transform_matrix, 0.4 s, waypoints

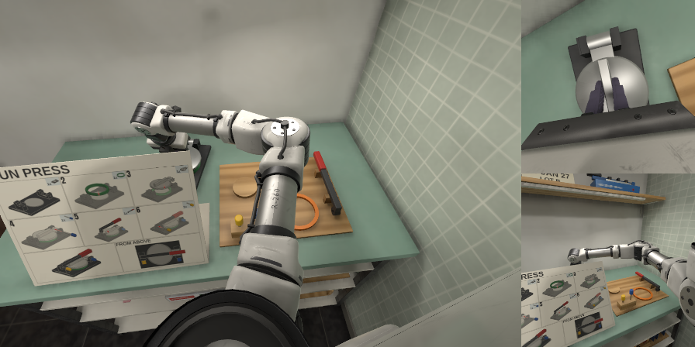R 880 31 66, 38 -18 -91, -43 -90 0, 16. Base. Camera 244 -27 609, 62 -23 -75, -35 -94 0
matrix: 0.820 -0.428 0.380 0.880 -0.390 -0.904 -0.175 0.031 0.419 -0.005 -0.908 0.066; gripper: 0.016
base: 0.000 0.000 0.000

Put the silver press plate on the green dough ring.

matrix: 0.820 -0.428 0.381 0.879 -0.390 -0.904 -0.176 0.032 0.419 -0.005 -0.908 0.059; gripper: 0.000
